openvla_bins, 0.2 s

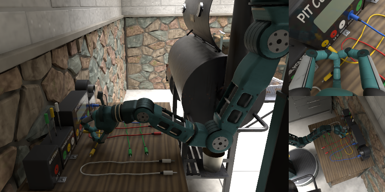R -197 135 838, -60 51 61, 80 43 43, 0, tips 0 -4 133, 9 5 137, -9 5 138. Base. Camera 1354, -2 -93 -37

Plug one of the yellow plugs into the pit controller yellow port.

126 129 129 132 138 122 42 128 128 128 128 128 128 128 128 128 128 128 128
